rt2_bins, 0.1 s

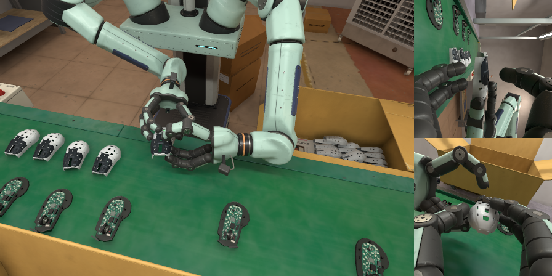R 699 137 130, 97 26 -1, 26 -95 20, 42, tips 0 -35 177, 15 20 175, -15 39 178. L 744 155 131, 23 -97 -2, 7 -1 100, 54, tips 0 39 163, 15 -37 165, -15 -38 165. Camera 1076 322 582, -64 -12 -76, -22 98 2

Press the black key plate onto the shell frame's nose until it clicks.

0 128 128 128 128 128 128 209 128 128 128 128 128 128 128 128 128 124 142 131 135 128 128 164 128 128 128 128 128 128 128 128 128
